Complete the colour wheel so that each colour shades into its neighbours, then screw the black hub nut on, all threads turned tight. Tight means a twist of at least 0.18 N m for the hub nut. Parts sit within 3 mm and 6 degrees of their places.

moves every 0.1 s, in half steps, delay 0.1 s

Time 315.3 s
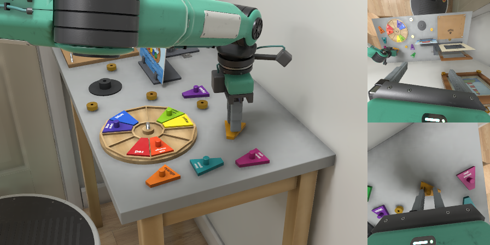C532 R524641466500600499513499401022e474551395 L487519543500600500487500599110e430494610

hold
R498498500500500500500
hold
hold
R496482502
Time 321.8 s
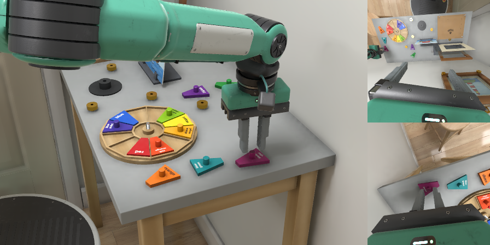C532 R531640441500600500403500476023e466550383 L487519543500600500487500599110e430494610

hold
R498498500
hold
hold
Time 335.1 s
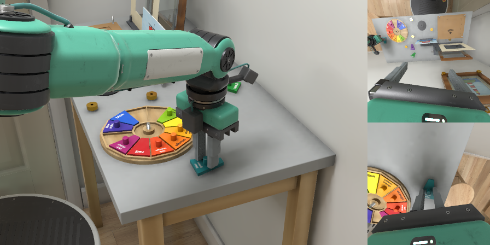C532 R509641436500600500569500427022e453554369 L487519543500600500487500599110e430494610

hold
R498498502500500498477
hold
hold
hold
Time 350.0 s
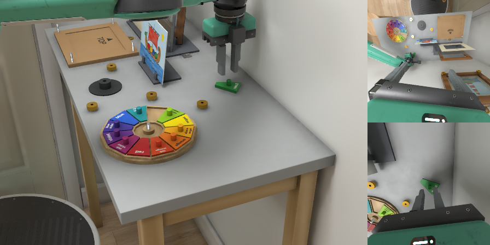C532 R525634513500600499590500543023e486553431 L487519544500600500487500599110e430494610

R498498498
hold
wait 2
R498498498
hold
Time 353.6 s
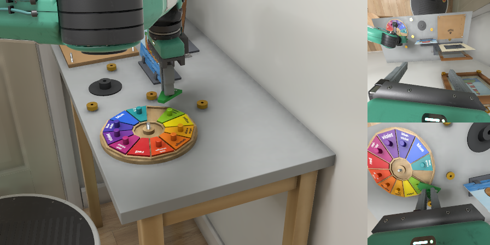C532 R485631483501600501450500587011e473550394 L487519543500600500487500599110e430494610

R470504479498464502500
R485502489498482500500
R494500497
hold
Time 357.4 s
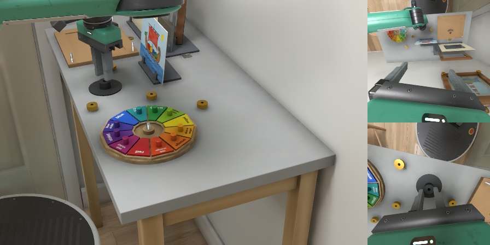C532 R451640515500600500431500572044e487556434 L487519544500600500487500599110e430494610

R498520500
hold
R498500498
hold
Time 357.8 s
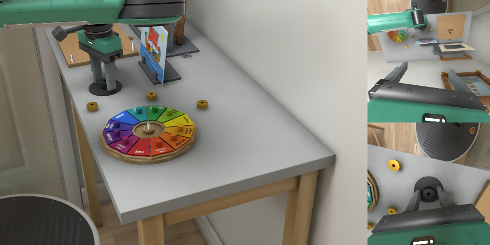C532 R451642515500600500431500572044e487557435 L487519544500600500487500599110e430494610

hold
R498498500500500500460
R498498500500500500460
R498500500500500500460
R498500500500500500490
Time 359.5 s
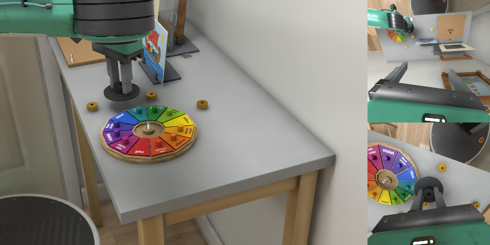C532 R468632484500600500422500562028e475550398 L487519543500600500487500599110e430494610

R551498406500488500500e440500404
R548500415500490500500e443504419
R541500425498490500500e453506438
R530502445498492500500e465506457
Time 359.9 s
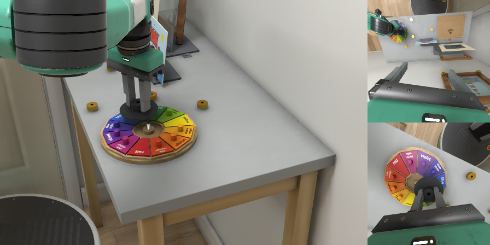C532 R477632469500600501418499557028e463551380 L487519543500600500487500599110e430494610

R521502466
R509500485500498498500
R502498496
hold
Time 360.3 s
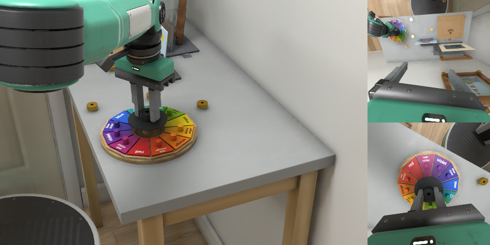C532 R481633464500600500416500555028e460552376 L487519543500600500487500599110e430494610

hold
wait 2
R498498504
hold
hold
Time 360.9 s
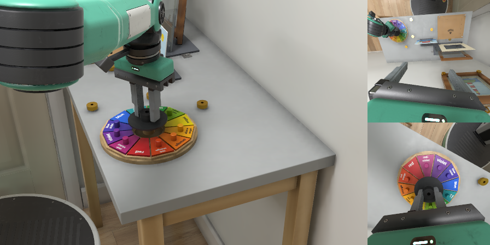C532 R481633464500600500416500555028e460552377 L487519543500600500487500599110e430494610

hold
R498500500
R498504500
R498508500
R498508500
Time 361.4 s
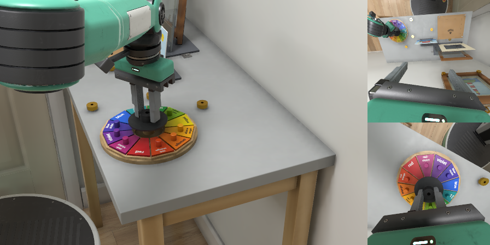C532 R480634464500600500416500555028e460552377 L487519543500600500487500599110e430494610

R498508502
R498508502
R498508500
R498508500
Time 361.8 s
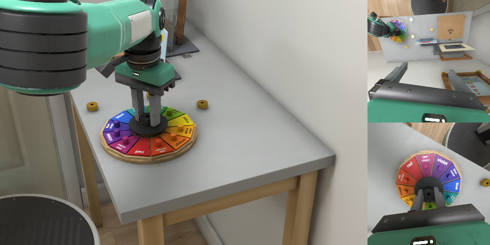C532 R480636464500600500416500555028e461553377 L487519543500600500487500599110e430494610

R498508500
hold
R498500502
R498498502
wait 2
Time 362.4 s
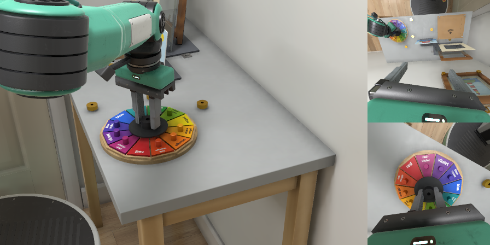C532 R480637464500600500416500555028e461554377 L487519543500600500487500599110e430494610

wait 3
R498498502500546500500
R498500502498594502500
R498500500498614502500e505506506
R498502500500614500500
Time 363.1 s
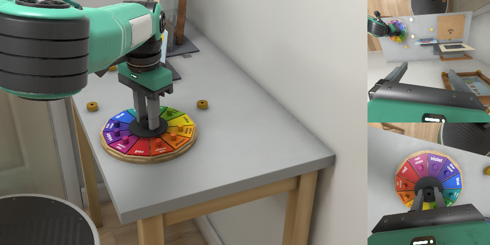C532 R480637464499600500447500585028e461555377 L487519543500600500487500599110e430494610

R498504500500616498500
R498504500500616500500e502504504
R498504500500616500500
R498504500498616500500
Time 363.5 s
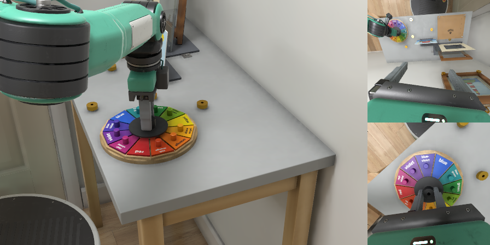C532 R480637464500600500527500596027e461555377 L487519543500600500487500599110e430494610

R498504500500616500500
R498504500498616500500e502508500
R498504498498616500500
R498504498498616500500
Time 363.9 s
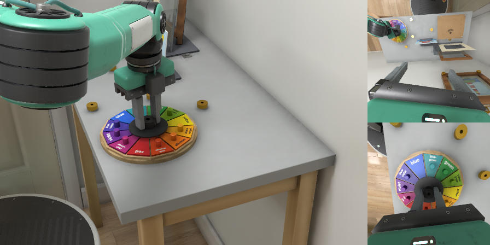C532 R480637464500600500590500544027e461557376 L487519543500600500487500599110e430494609

R498504498498616500500e502506502
R498504498498616500500
R498504498498614500500
R498504498498616500500e502506502
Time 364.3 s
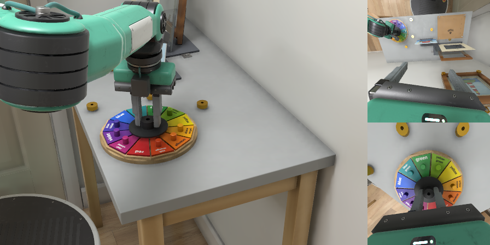C532 R481637464500600501593500463027e461559376 L487519543500600500487500599110e430494610

R498504498498616500500
R498504498498610500500
R498504498498584500500
R498504498498556500500e505500506
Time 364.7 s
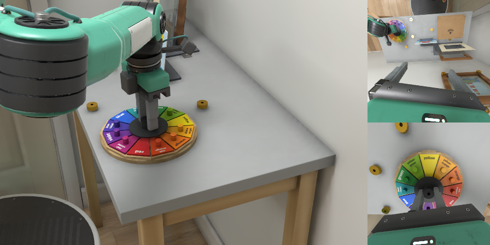C532 R481637464500600501539500408027e460560376 L487519543500600500487500599110e430494610

R496504498498542502500
R496504498498538502500
R496504498498538500500
R496504500498544500500
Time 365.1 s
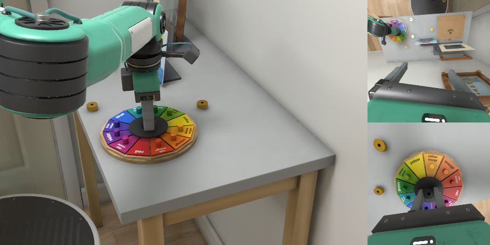C532 R481637464500600500508500400027e460560376 L487519543500600500487500599110e430494610

R496504500498570502500
R496504500498596500500e505506506
R496504500498612500500
R498504500498616502500
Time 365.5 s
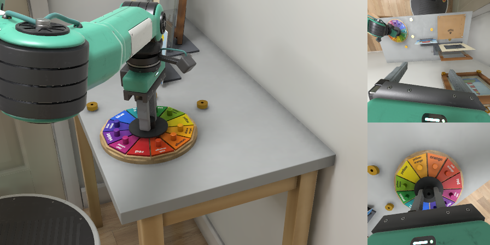C532 R481637464500600500454500411027e460561375 L487519543500600500487500599110e430495609

R498504500498616500500e504506504
R498504500498608500500
R498504500498568500500
R498504500500526500500
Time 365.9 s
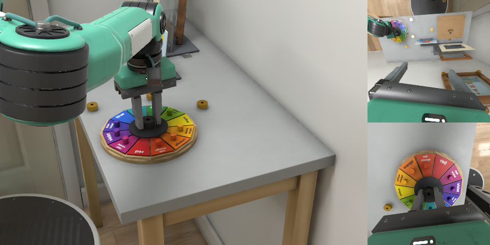C532 R481637464500600500405500470027e460562375 L487519543500600500487500599110e430494610

hold
hold
R498502500500452500514
R498500500500404500500e502492504
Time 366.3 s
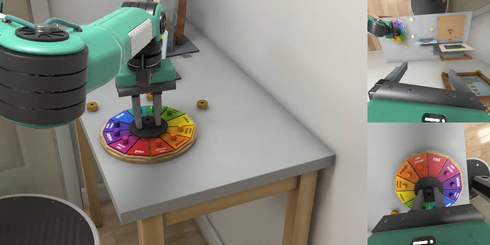C532 R481638464500600500407500464039e460562375 L487519543500600500487500599110e430494610

R498498500500382500500
R496494502500380500500
R496496502500380500500e505492506
R498498500500380500500
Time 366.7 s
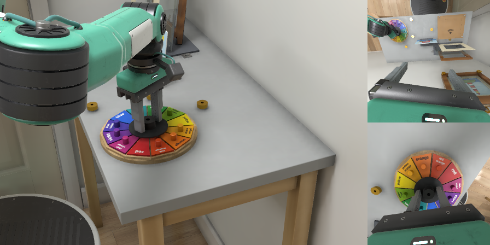C532 R480637464500600500467500406041e460561376 L487519543500600500487500599110e430494609

R500498500500382500500
R498498500500382500500e502492502
R498498502500382500500
R498498502500380500500
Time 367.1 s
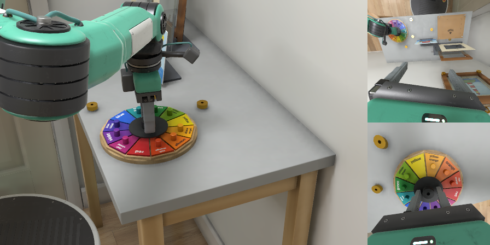C532 R481637464500600500540500408041e461559376 L487519543500600500487500599110e430494610

R496500500500380502500e502496502
R498498500502382500500
R498498500502382500500e500494502
R498498500500382500500
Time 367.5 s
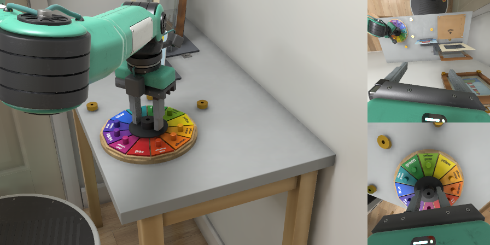C532 R481637464500600500596500471041e461558376 L487519543500600500487500599110e430494610

R498498502500382500500e505490506
R498498502500380500500
R498498500500380500500
R498498500500382500500e502496504
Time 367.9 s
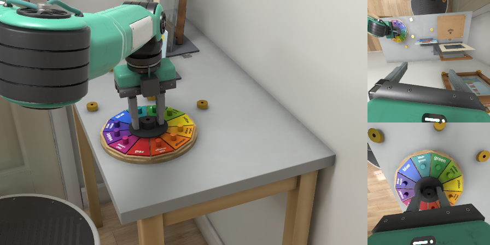C532 R480637464500600500584500554041e461557377 L487519543500600500487500599110e430494610

R498498500500382502500
R498498500500382502500
R498498500500380500500e502494504
R498498500500380500500
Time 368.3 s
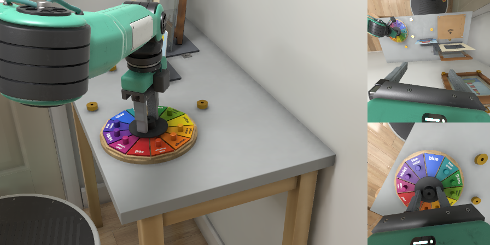C532 R480637464499600500515500599041e461556377 L487519543500600500487500599110e430494610

R498498502500382500500e505492506
R498498502502390500500
R498498502502428500500
R498500500500472500500
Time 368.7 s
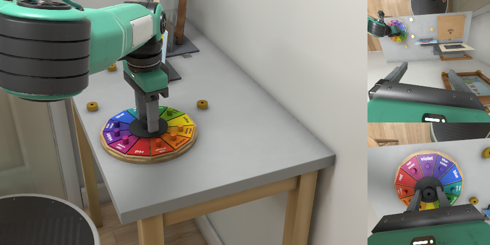C532 R480637464500600500439500579041e461555377 L487519543500600500487500599110e430494610

hold
hold
R498498502500548500460
R498498500498596500500e502500502
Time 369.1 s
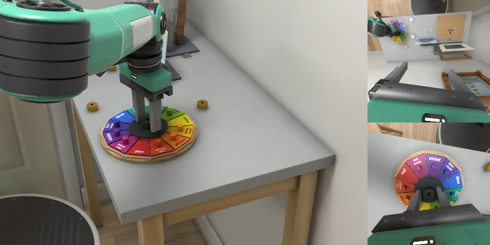C532 R480637464500600500437500577037e461555377 L487519543500600500487500599110e430494610

R498500500498618500500
R498502500498618498500
R498502500500618498500e502504504
R498502500500620500500
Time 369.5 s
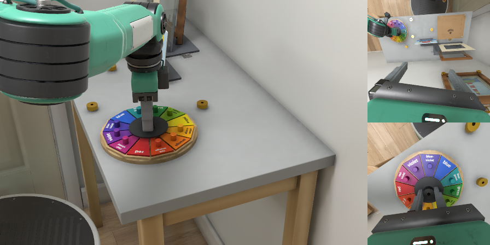C532 R480638464500600500515500599029e461556377 L487519543500600500487500599110e430494609

R498504500498620500500
R498504500498620500500
R498504500498618500500e502508500
R498504500498614500500
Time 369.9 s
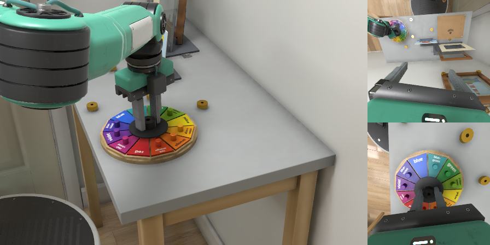C532 R481638464500600500585500553029e461558376 L487519543500600500487500599110e430494609

R498504500498588500500
R498502500500558500500
R498502500500542500500e502500502
R498502500500540500500
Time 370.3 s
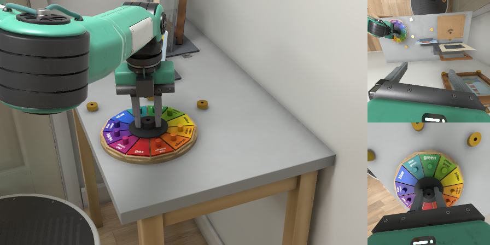C532 R481638464500600500600500498029e461558376 L487519543500600500487500599110e430494609

R498502500500538500500
R498502500498544500500
R498504500498572500500
R498504500500600500500e502502504
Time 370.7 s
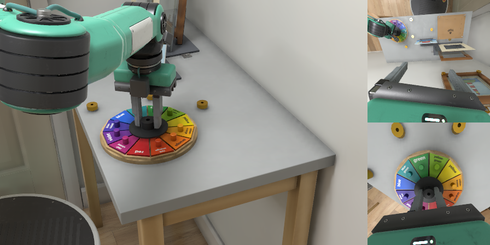C532 R481638464500600500594500466029e461559376 L487519543500600500487500599110e430494610

R498504500500614500500
R496504500498618500500
R496504500498620500500
R496504500498620500500e502508502
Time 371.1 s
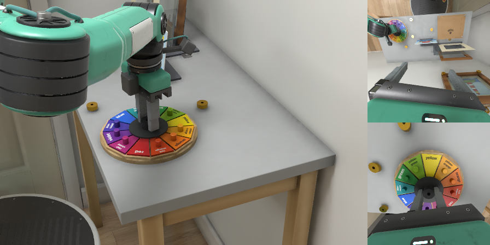C532 R481638464499600500539500408029e461560376 L487519543500600500487500599110e430494610

R496504500498618500500
R496504500498618500500
R496504500498618500500e502510502
R496504500498618500500
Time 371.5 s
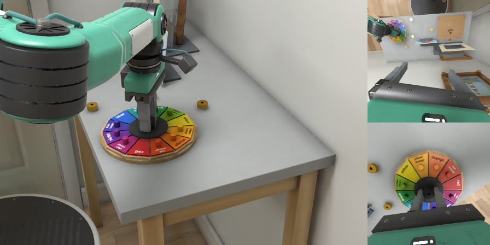C532 R481638464500600500456500410029e460562375 L487519543500600500487500599110e430494610

R496504500498618500500
R496504500498612500500e502508502
R496504500498572500500
R496504500498528500500
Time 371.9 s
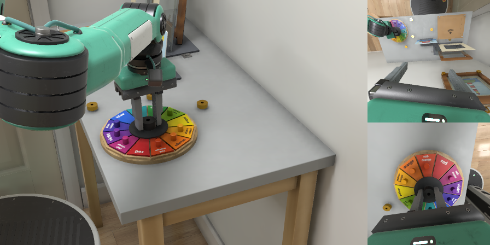C532 R481638464500600500405500470029e460563375 L487519543500600500487500599110e430494610

hold
hold
R496500500500452500512
R496498500500404502500e502492502
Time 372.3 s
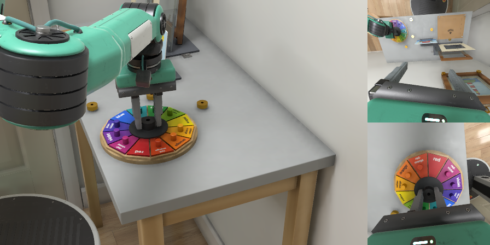C532 R481638464500600500404500472029e460563375 L487519543500600500487500599110e430494610

R498498502500380500500
R500496502500380500500
R498498502500380500500e505494506
R498498500500382500500
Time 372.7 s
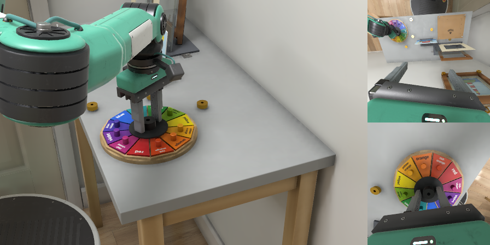C532 R481638464499600500457500410041e460561376 L487519543500600500487500599110e430494609

R496498500500382500500e502492502
R498498500500382500500
R498498502502380500500e502492504
R498498502502380500500
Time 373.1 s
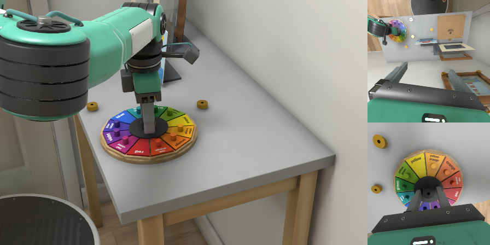C532 R481638464500600500540500408041e461560376 L487519543500600500487500599110e430494609

R498498500500382500500
R498498500500382500500e502492502
R498498500500382500500
R498498502500380500500
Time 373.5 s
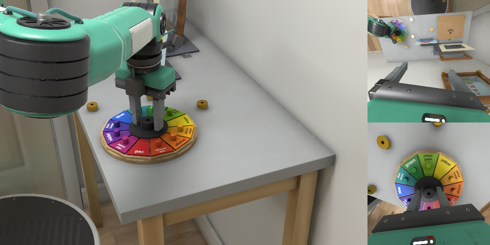C532 R481638464500600500596500471041e461558376 L487519543500600500487500599110e430494610

R498498502500380500500e502496502
R498498500500382502500
R498498500500382502500e502494502
R498498500500382500500
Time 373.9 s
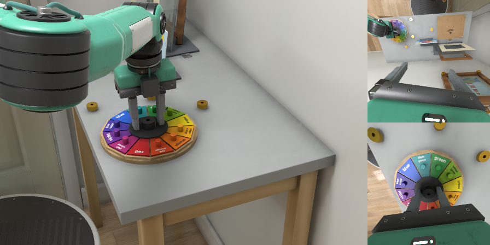C532 R480638464499600500585501553041e461558377 L487519543500600500487500599110e430495609

R498498502502382500500e502488502
R498498500500380500500
R500498500500380500500
R498500502500382500500e505496506
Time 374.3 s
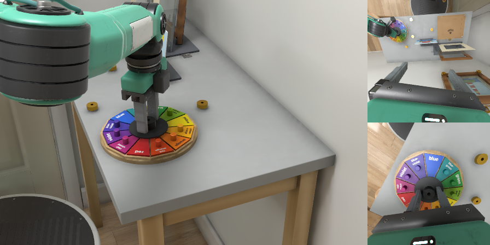C532 R481638464500600500514500599041e461556377 L487519543500600500487500599110e430494610

R498498502500382500500
R498498500500388500500
R496498500500428500500
hold
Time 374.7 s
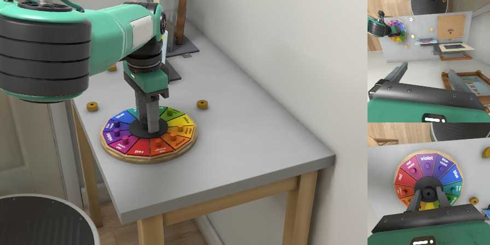C532 R480638464500600500438500579041e461556377 L487519543500600500487500599110e430494610

R498498502500496500500
hold
hold
R498498500500548500460e503496506
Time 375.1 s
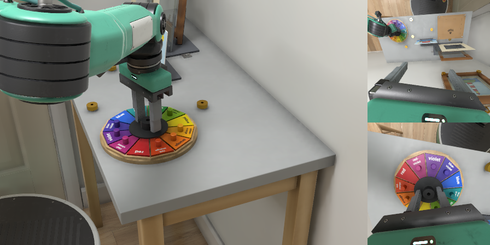C532 R480638464500600500435500576041e461556377 L487519543500600500487500599110e430494610

R498500500500596500500
R498500500498618500500
R498502500498618500500
R498502500500618498500e500506500
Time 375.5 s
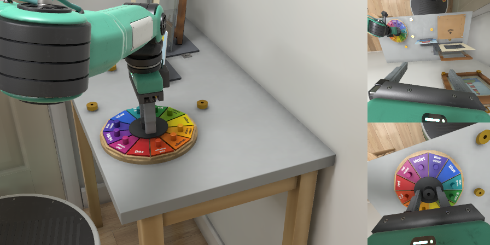C532 R480638464499600500505501600028e461557377 L487519543500600500487500599110e430494610

R498500500500618498500
R498500500500620500500
R498500500500614500500e502504504
R498500500498588500500
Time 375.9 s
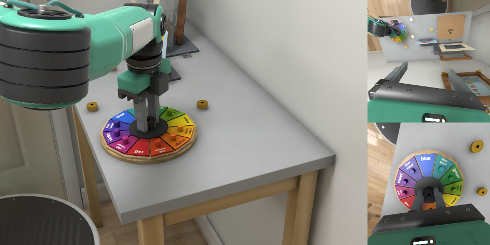C532 R480638464500600500572500570027e461558377 L487519543500600500487500599110e430494610

R498500500498558500500
R498500500498542500500
R498500500500540500500
R498500500500540500500
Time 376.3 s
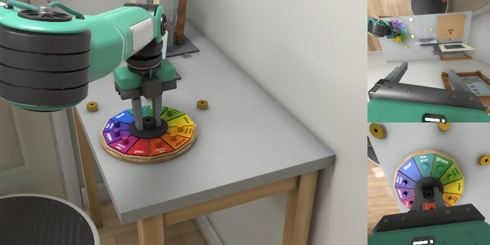C532 R481638464500600500594500533027e461558376 L487519543500600500487500599110e430494610

R498500500498544500500
R498500500498570500500
R498500500498600500500e502504502
R498500500498614498500
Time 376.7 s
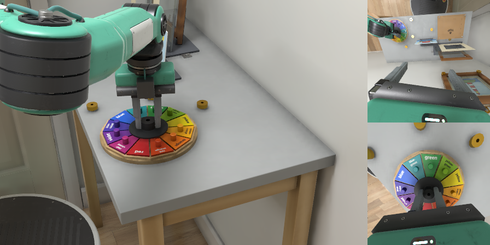C532 R481638464499600500600501490027e461559376 L487519543500600500487500599110e430494610

R498500500498618498500
R498500500498618498500e502506500
R498500500498614500500
R498500500498588500500
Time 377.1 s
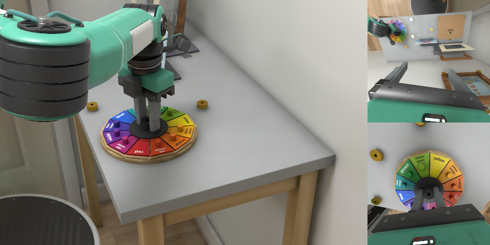C532 R481638464499600500559501419027e461561376 L487519543500600500487500599110e430494610

R498500500498558500500e505500506
R498500500498542500500
R496500500498540500500
R496500500498540500500
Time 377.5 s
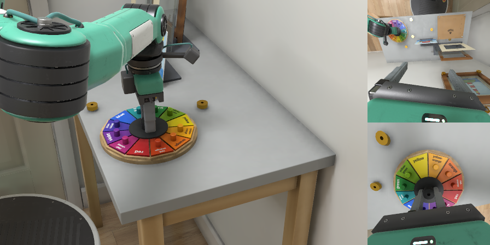C532 R481638464499600501519501402027e460561376 L487519543500600500487500599110e430494610

R498500500498544500500
R498500500498570500500
R498500500498598500500e502504502
R498500500498614500500
